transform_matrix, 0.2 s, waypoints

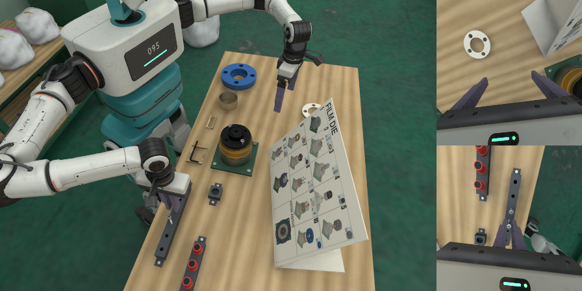R 404 -272 79, 1 0 -100, -94 -35 -1, 12. L 480 281 128, 0 0 -100, 10 -100 0, 124. Base. Camera 734 -472 824, -37 49 -79, 82 58 -3
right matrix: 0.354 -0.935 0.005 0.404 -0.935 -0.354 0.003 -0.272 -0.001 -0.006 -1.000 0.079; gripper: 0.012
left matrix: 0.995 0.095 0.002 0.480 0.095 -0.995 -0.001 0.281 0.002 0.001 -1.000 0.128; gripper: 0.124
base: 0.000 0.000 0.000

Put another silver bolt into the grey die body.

right matrix: 0.354 -0.935 0.006 0.404 -0.935 -0.354 0.003 -0.272 -0.001 -0.007 -1.000 0.080; gripper: 0.000
